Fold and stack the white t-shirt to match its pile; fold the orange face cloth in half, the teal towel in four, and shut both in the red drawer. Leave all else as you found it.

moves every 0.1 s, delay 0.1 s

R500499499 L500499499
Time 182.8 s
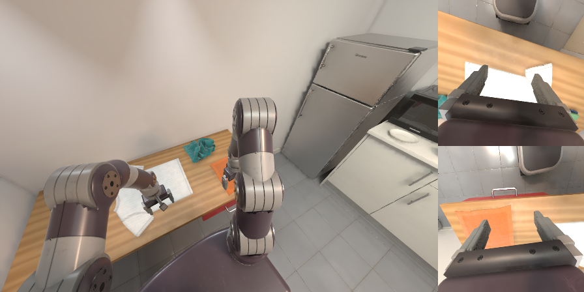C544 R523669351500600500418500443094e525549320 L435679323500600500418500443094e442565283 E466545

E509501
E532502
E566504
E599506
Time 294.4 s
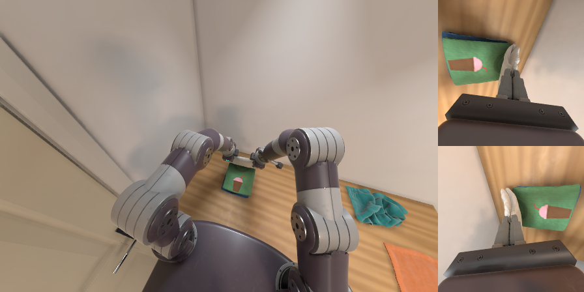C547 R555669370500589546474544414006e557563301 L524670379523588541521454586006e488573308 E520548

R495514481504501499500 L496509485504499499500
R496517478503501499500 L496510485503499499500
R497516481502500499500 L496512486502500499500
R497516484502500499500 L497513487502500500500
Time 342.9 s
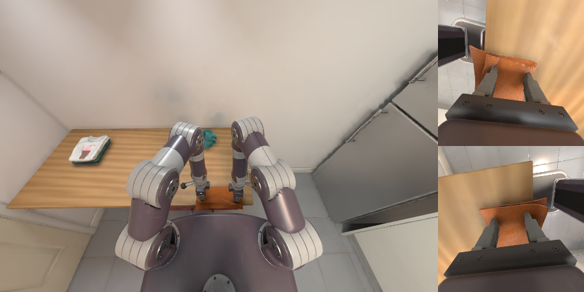C551 R530714325501600496507496400055e527587330 L481713326499600495494504600055e480587323 E500552

Re511503465
hold
L500501498500500500500
R500501497500500500508 L500501498500500500507
R500501496 L500501496
R501501495499500500512 L500501494500500500512
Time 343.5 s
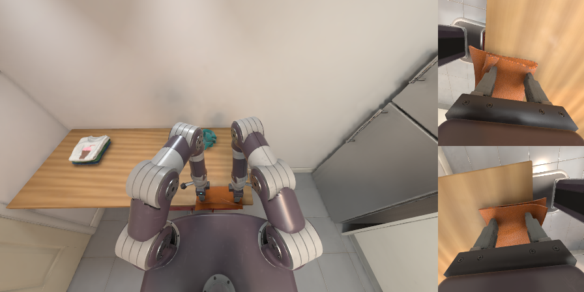C551 R530714324501600496506496400070e527587330 L481713325499600496494504600070e480587322 E500552

R501501494 L500501494
R501501494500500500508 L500501494500500500508
R501501493e499502501 L500501494e497502489
R500501493500500500508e498502500 L500501494500500499509e497503492
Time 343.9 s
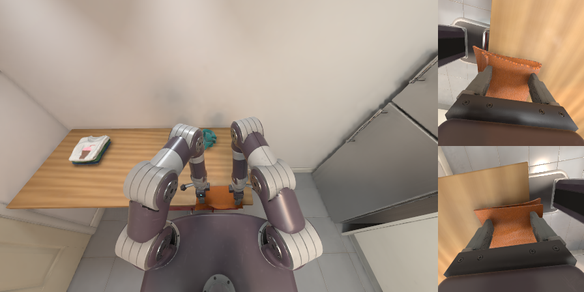C551 R530713323501600497506497400079e527587330 L481713324499600497494503600078e480587319 E500552

R500501493e499502501 L499501494e497502492
R501501494499500500507e498503500 L500501494500500500508
R501501494 L500501494
R501501494500500500500 L500500495
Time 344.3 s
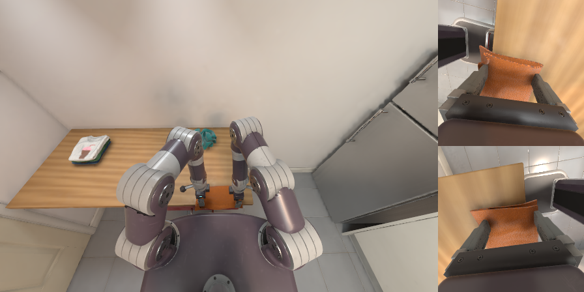C551 R530713321501600497506497400094e526586330 L481713322499600497494503600094e480586317 E500552

L500500496
hold
hold
hold
R500501500 L500501501501500499500
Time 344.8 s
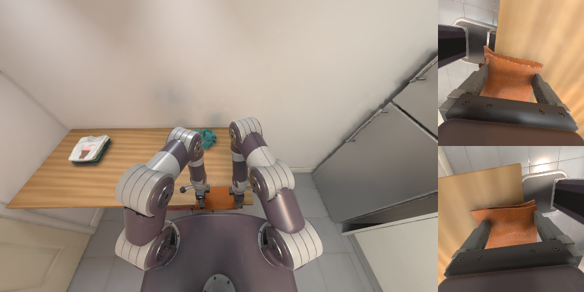C551 R530713320501600498507498400094e526587330 L481713321499600497494503600094e480586316 E500552

R500501504 L500502504
R500501508 L500501508
R500502512 L500501511
R500502514 L500501513e500502513
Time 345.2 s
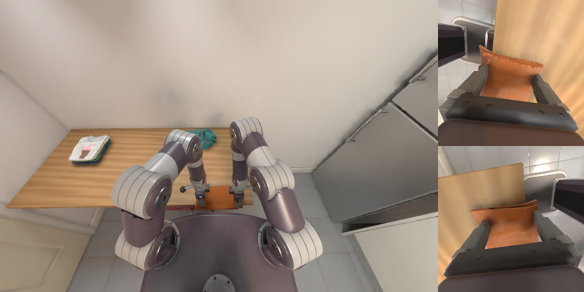C551 R530713323501600497507497400093e527586331 L481713324500600498494502600094e478587317 E500552

R501501513e502501502 L500501513e501501515
R500502514e506501502 L500502513e501502514
R500502513e504502500 L500501512e500502512
R500502513e506502502 L500501513e500502510
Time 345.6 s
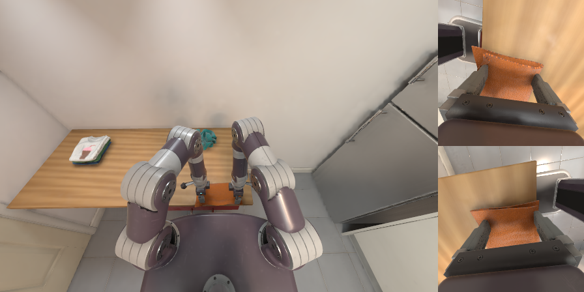C551 R530714328501600497507497400093e529587331 L481714329500600497494502600094e478587322 E500552

R500502513e504502502 L499502513e499502509
R500502513e505502503 L500501513e499502507
R500502513e505503503 L500501512
R501502511e504503503 L500502510
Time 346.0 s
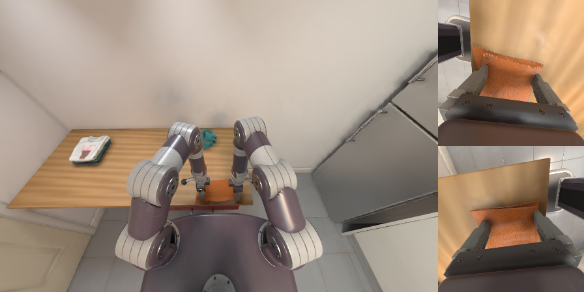C551 R530714334501600497507497400093e530587332 L481714334500600497494503600094e478588325 E500552

R500502509e503503502 L500501509
Re501504502
hold
hold
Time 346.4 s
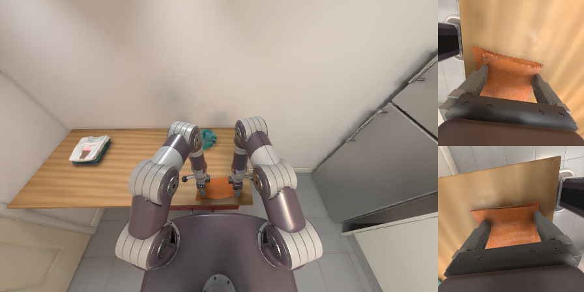C551 R529714337501600497506497400093e530587332 L481714336500600498494502600094e477588326 E500552

hold
L500496501
L500491500
L500488500
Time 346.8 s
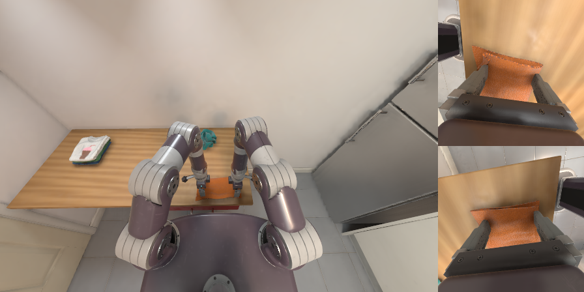C551 R529714336501600497506497400093e530587332 L481713337500600498494502600094e477587325 E500552

L500487499500500500486
L498492498500501500500
L496497497501503500474
L494500495501506500500
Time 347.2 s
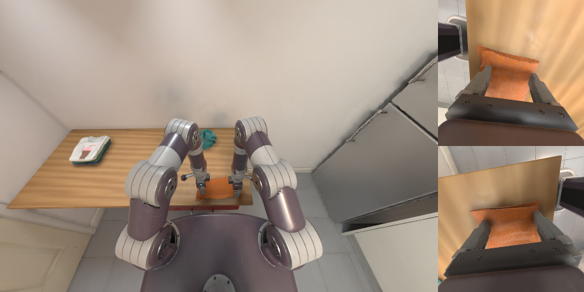C551 R529714336501600498506498400093e530587332 L480709336500600498495502600066e476584324 E500552

L493501493501507500474
Re499503501 L492502493501507500500e494501496
L492501493501507500486e494501496
L493500494501506500500
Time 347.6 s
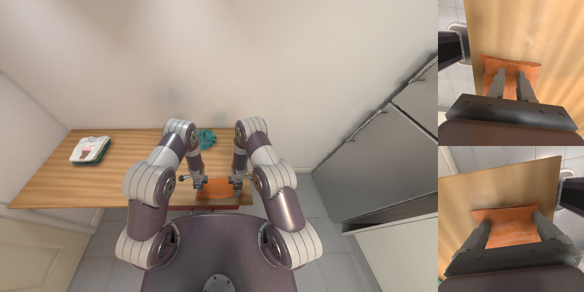C551 R529713336501600498506498400093e530587332 L477709333500600500506500600013e474583323 E500552

L495501495501505500500
Re500503500 L498503497e499503506
Re500503500 L499506498500501500500e502505510
L499507495e502507507
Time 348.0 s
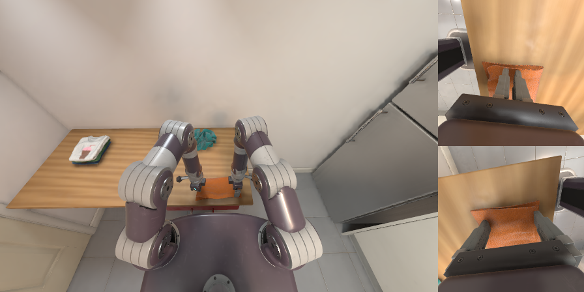C551 R529714336501600498506498400093e531587332 L476711332500600500511500599013e474585324 E500552

L499507492e501507502
L499504488e502504499
L499501486e502501498
Re500503501 L499500485e502500499
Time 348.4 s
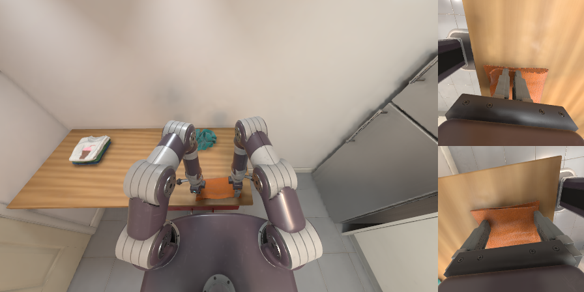C551 R529714336501600498506498400093e530588332 L475714327500600500511500599013e474587324 E500552

L499500486
L499500485
L498499485
L499496487
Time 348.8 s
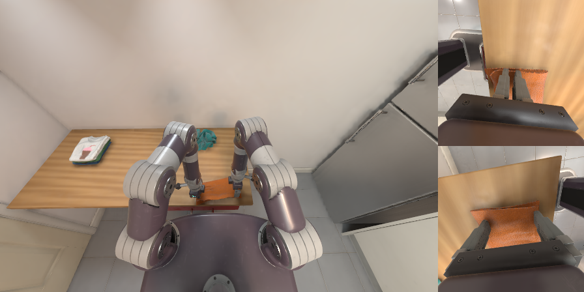C551 R529714336501600498506498400093e530588332 L475714322500600500511499599013e475587324 E500552

L500492490
L500489493
L500487495
L501486497
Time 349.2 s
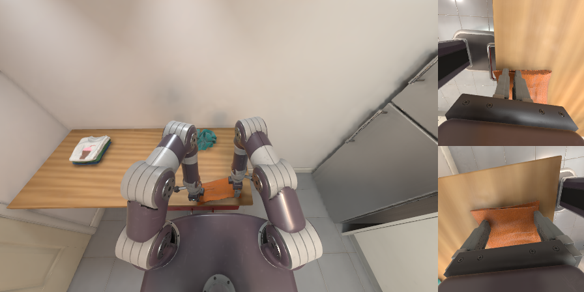C551 R529714336501600498506498400093e531588332 L475710319500600501511499599013e475583322 E500552

L501486498
L501489499
L500491499
L500495499
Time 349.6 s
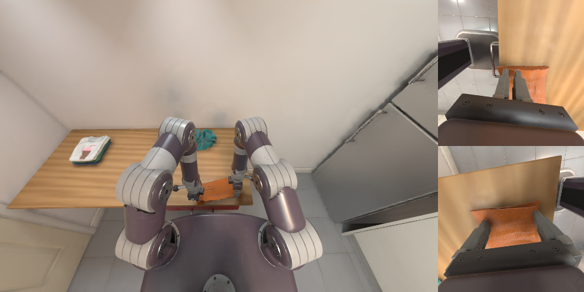C551 R529714336501600498506498400093e531588332 L475705318500600500511500599013e475578319 E500552

hold
hold
L502500504499497501500
L503500509497494501500
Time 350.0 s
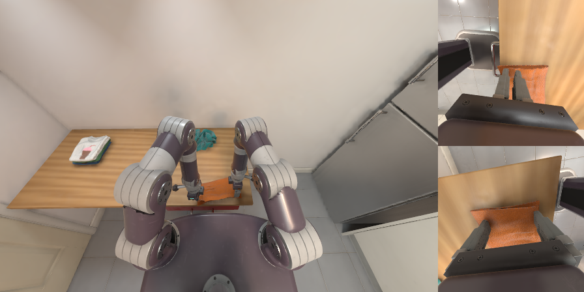C551 R529714336501600498506498400093e531588332 L475704318500600500510500599013e476578319 E500552

L504501515496491502500
L504501517495490502500
L505500516496491502500
L504500511497493502500
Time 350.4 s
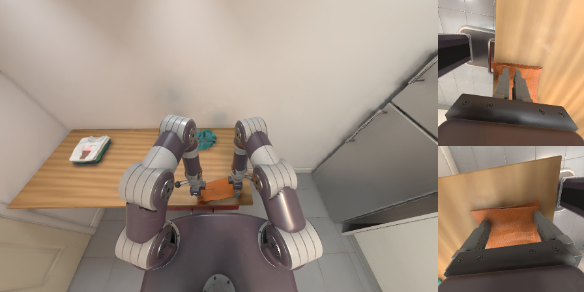C551 R529714336501600498506498400093e531588332 L477705325499600494497506600013e476578323 E500552

L504501507498494501500
L503501507498495501500
L502501508498495501500
L502500510498494501500
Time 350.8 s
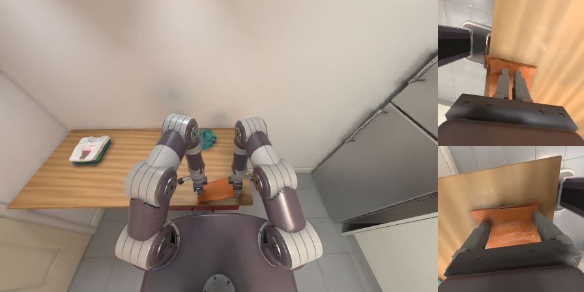C551 R529714336501600498506498400093e530588332 L478705328497599490489510599013e477580324 E500552

L502500508498495501500
hold
hold
hold
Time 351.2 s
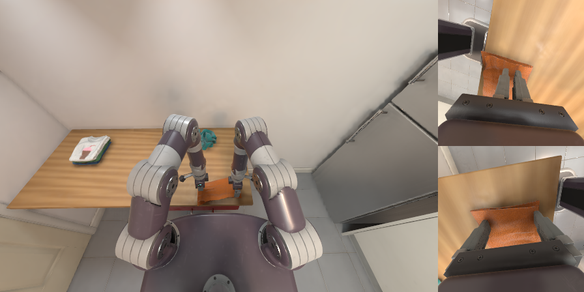C551 R529714336501600498506498400093e530588332 L478706331497599487483512598013e477581325 E500552

R501491500 L499494503501501500505
R503479501499500500494 L498489508502502500513
R511470505 L497484513503503499500
R521468508500501500492 L496480514503504499509
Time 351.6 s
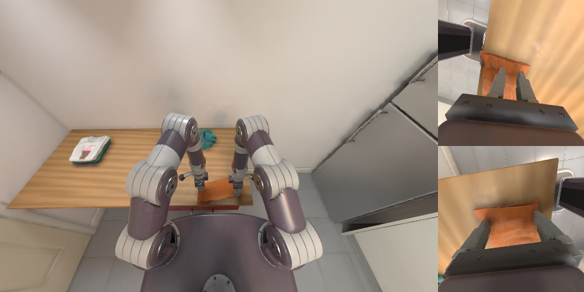C551 R530709336501600497506497400087e533581329 L478703333497599489485510598026e475577323 E500552

R529470512 L495478516503504499500
R533472515501502500491 L496478517503504499508
R535473516 L496479517503504499500
R535474516501501500491 L496479517503504499508
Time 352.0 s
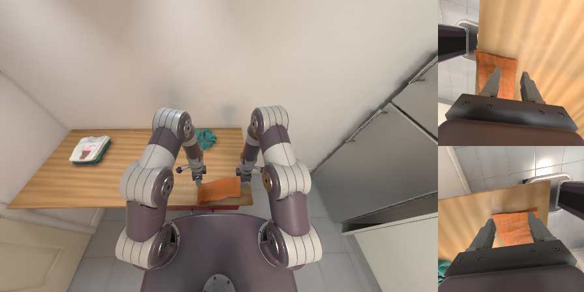C551 R542696343500600498504498400070e546570327 L476694340498600494491506599043e472570321 E500552

R535474516501501500500 L495479516503503499500
R534475515501502500495 L495478516504503499505
R529478513 L496482513503503499500
R521484509 L497487510502503499500
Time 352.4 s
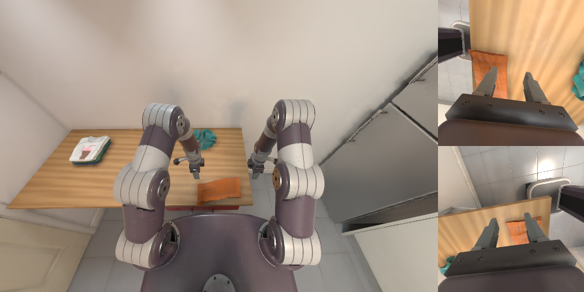C551 R557686349499600499502499400056e556563323 L474685347499600499496501600056e468565318 E500552

R511491505 L499493505
R504496501
hold
hold
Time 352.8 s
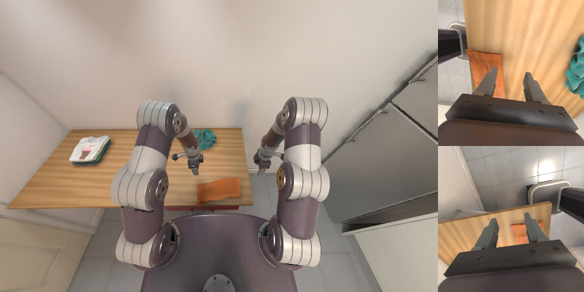C551 R561683351500600499502499400056e558562322 L473683349500600500498500600056e468564317 E500552

hold
hold
R499500500 L499499499
hold
L499500499
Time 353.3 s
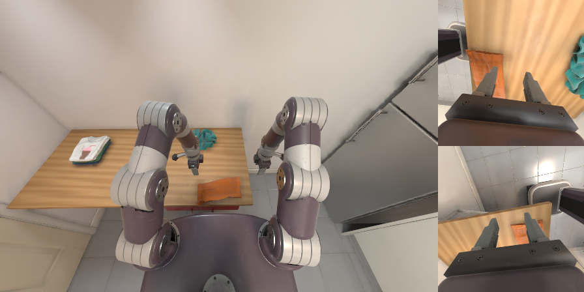C551 R561683351500600499502499400056e558562322 L473683349500600500498500600056e468564317 E500552

R499499499
hold
hold
B502502500
B508507501
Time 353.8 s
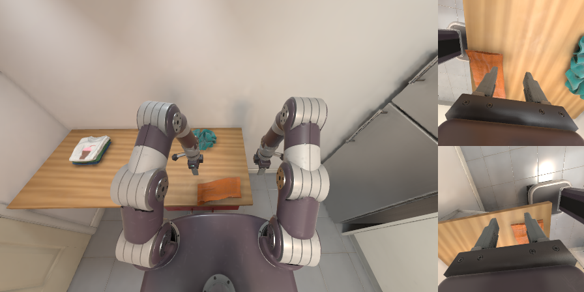C551 R560683352500600499502499400056e558562322 L473683350500600500498500600056e468564318 E500552

B518514501
B528522502
B536529502
L497501502 B542534503
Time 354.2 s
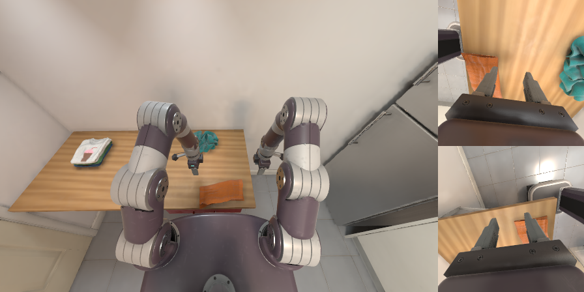C551 R560683352500600500502500400056e557563323 L472683350500600500498500600056e467564319 E500552

B547538503
B550541503
B552542503
B552541503
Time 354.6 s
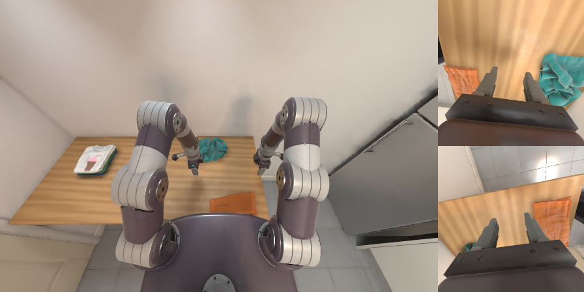C551 R560683352500600499502499400056e555563325 L473683350500600500498500600056e465564320 E500552

B550540503
B545537503
B540532503
B533526502
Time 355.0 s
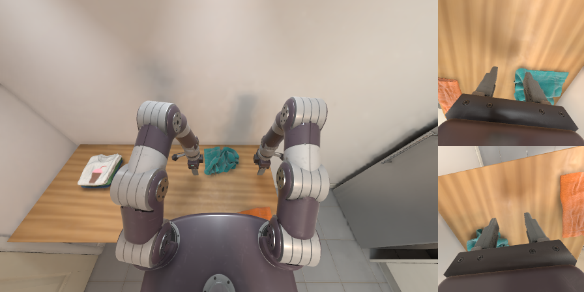C552 R561683351500600499502499400056e559562321 L473683349500600499498501600056e469563316 E500552

B524519501
B515512501
hold
hold
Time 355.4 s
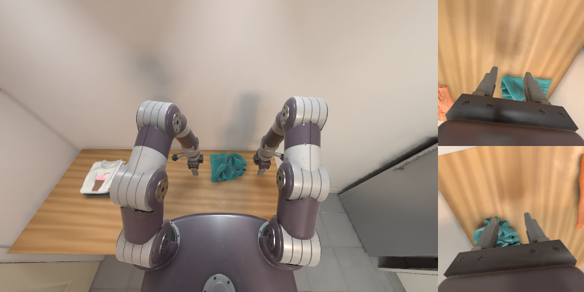C552 R561683350500600499502499400056e559562321 L473683348500600499498501600056e469563316 E500552

hold
hold
hold
hold
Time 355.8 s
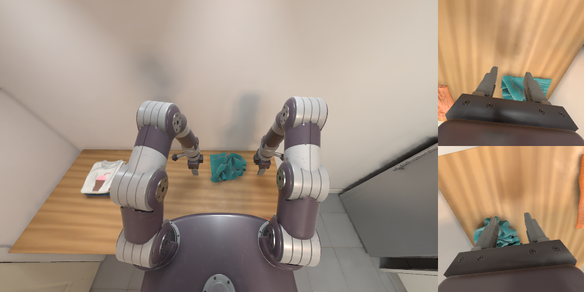C551 R560683352500600499502499400056e558562323 L473683350500600500498500600056e467564318 E500552

hold
hold
L501499499
L503502505
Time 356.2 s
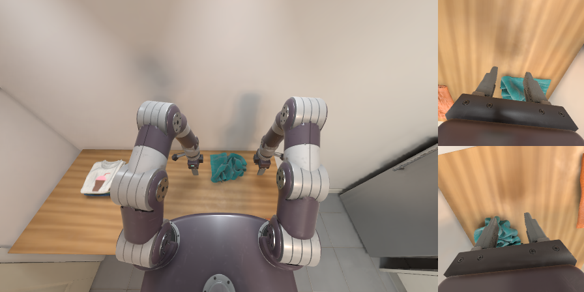C551 R561683352500600499502499400056e558562322 L473683349500600500498500600056e468564317 E500552

L507506513500499500500
L511510520500498500500
L514512525
L515513527501498500500
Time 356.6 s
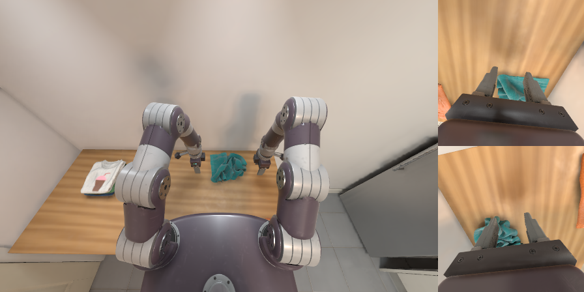C551 R561683352500600499502499400056e558562322 L477687357500600499496501600056e471570322 E500552

L515513527501498500500
L515513528501498500500
L515513528501498499500
L515513528501498499500
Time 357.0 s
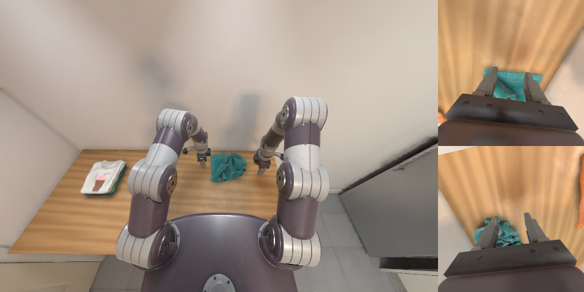C551 R560683351500600499502499400056e558562322 L483692368500600499494501600056e474580328 E500552

L515513528501498500500
L515513527501498500500
L514513527501498500500
L512511523501498500500
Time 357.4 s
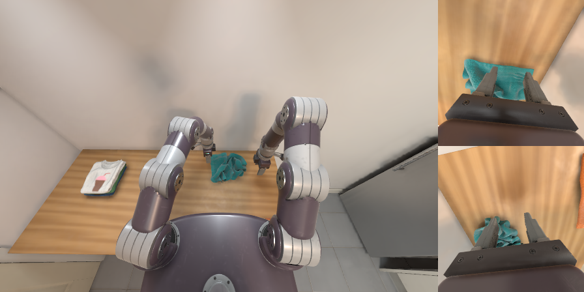C551 R560683351500600499502499400056e558562322 L489698380500600499491501600056e477593332 E500552

L509508517
L505503508501499499500
L501500502
hold
